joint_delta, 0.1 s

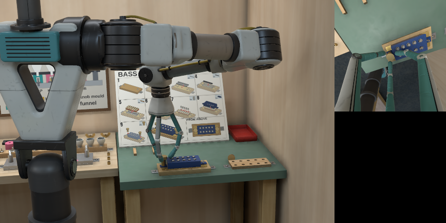R joints 81 63 -105 133 70 -77 -160, 417 -234 54, 1 -1 -100, -59 -81 0, 32, tips 0 -23 200, 20 12 199, -19 11 199. Torso joints 440. Base. Camera -1154 -473 653, 95 13 -27, 13 -99 -3

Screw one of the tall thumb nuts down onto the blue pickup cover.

R500500500500500500501483t500511500i491495500m509495500 B500500500
